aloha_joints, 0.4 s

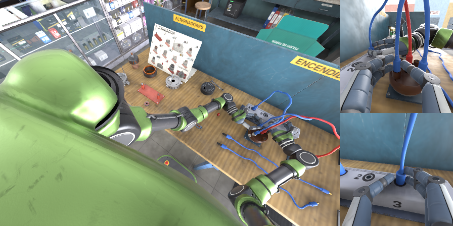R joints 25 14 88 73 -78 17, 713 -314 82, 97 15 -20, 18 -98 13, 21, tips 0 -14 144, 12 23 146, -12 25 147. L joints -20 38 44 85 -99 -11, 608 -217 91, 17 -98 -2, -98 -17 -7, 12, tips 0 16 145, 12 -12 146, -12 -13 146. Torso joints 569. Base. Camera 86 38 707, 38 29 -88, 61 -79 0
[-0.352, 0.658, 0.774, 1.481, -1.732, -0.194, 0.09, 0.000, 0.016, 0.145, 0.012, -0.012, 0.146, -0.012, -0.013, 0.146, 0.428, 0.242, 1.530, 1.276, -1.359, 0.295, 0.16, 0.000, -0.014, 0.144, 0.012, 0.023, 0.146, -0.012, 0.025, 0.147, 0.569, 0.000, 0.000, 0.000]

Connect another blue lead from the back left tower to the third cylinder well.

[-0.314, 0.548, 1.014, 1.495, -1.745, -0.044, 0.19, 0.000, 0.021, 0.145, 0.012, -0.020, 0.146, -0.012, -0.019, 0.146, 0.467, 0.183, 1.629, 1.282, -1.407, 0.330, 0.40, 0.000, -0.035, 0.145, 0.012, 0.033, 0.147, -0.012, 0.032, 0.147, 0.569, 0.000, 0.000, 0.000]
